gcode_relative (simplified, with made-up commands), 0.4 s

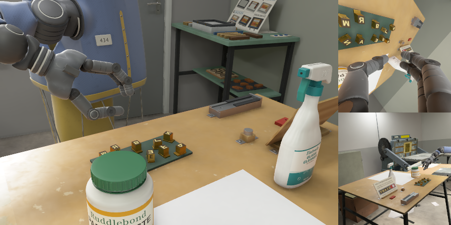R 620 -337 185, 39 75 -54, -17 63 75, 30, tips 0 -27 176, 15 25 178, -15 25 178. Base. Camera 1165 -745 456, -62 67 -41, 72 69 2

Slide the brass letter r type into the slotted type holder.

G91 G1 X-13.5 Y18.6 Z-6.6 A-7.4 B23.6 C-18.0 S30.9
